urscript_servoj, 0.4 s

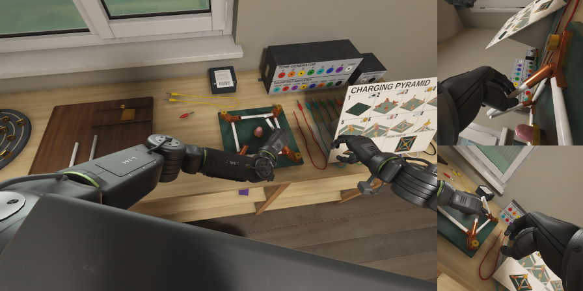R joints 33 84 -67 124 8 -19 67, 453 -279 193, 31 14 -94, 86 39 34, 20, tips 12 23 104, 20 56 105, 6 55 105, -8 34 56, -18 33 50. L joints 46 1 -101 65 -48 -58 76, 551 -119 92, 83 11 -54, -44 71 -54, 11, tips 12 -28 104, 19 -51 105, 5 -51 105, -8 -35 48, -19 -34 44. Torso joints 821. Base. Head 12 60. Camera 118 11 695, 49 11 -87, 21 -98 0
servoj([0.5832, 1.4643, -1.1707, 2.1555, 0.1397, -0.3307, 1.1673]) # right
rq_move(192) # right
set_thumb([0.012, 0.023, 0.104]) # right
set_index([0.020, 0.056, 0.105]) # right
set_middle([0.006, 0.055, 0.105]) # right
set_ring([-0.008, 0.034, 0.056]) # right
set_little([-0.018, 0.033, 0.050]) # right
servoj([0.8027, 0.0165, -1.7601, 1.1415, -0.8352, -1.0171, 1.3188]) # left
rq_move(221) # left
set_thumb([0.012, -0.028, 0.104]) # left
set_index([0.019, -0.051, 0.105]) # left
set_middle([0.005, -0.051, 0.105]) # left
set_ring([-0.008, -0.035, 0.048]) # left
set_little([-0.019, -0.034, 0.044]) # left
set_torso([0.821])
set_base([0.000, 0.000, 0.0000])
set_head([0.2114, 1.0467])

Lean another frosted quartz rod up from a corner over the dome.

set_thumb([0.012, 0.022, 0.105]) # right
set_index([0.020, 0.056, 0.106]) # right
rq_move(191) # left
set_thumb([0.013, -0.023, 0.105]) # left
set_index([0.020, -0.056, 0.105]) # left
set_middle([0.005, -0.056, 0.105]) # left
set_ring([-0.008, -0.034, 0.053]) # left
set_little([-0.017, -0.033, 0.048]) # left
